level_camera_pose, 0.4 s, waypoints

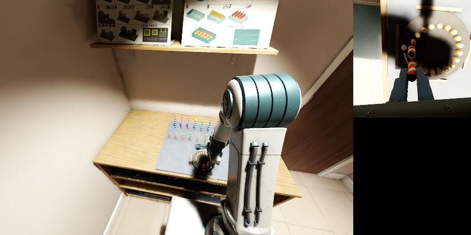R 194 655 346, 0 100 1, 1 -1 100, 12. Base. Camera 1549, 0 66 75, 100 0 0
R549664336500600501501499600012 B500500500

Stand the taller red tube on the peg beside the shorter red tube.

R548665335500600500500500600010
